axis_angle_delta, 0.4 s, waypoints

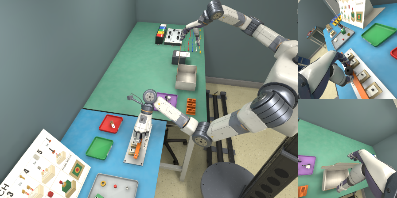R 599 -126 373, 0 0 -100, 100 0 0, 96, tips 15 -12 123, 21 106 124, 4 106 125, -13 107 122, -28 104 102. L 517 410 66, 1 0 -100, 35 -94 1, 36, tips 15 -21 124, 24 -72 125, 7 -72 125, -10 -40 66, -22 -40 59. Camera 81 846 886, 48 -56 -67, -76 -66 0

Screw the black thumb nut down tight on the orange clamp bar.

right position: 0.0 -0.1 0.0; rotation: 0.95 0.28 -0.11 0.1
left position: -0.1 -0.2 0.0; rotation: 0.00 0.01 1.00 49.0; gripper: 3.2; thumb: 0.0 -0.3 0.0; index: 0.0 0.3 0.0; middle: 0.0 0.3 0.0; little: 0.1 0.1 0.0
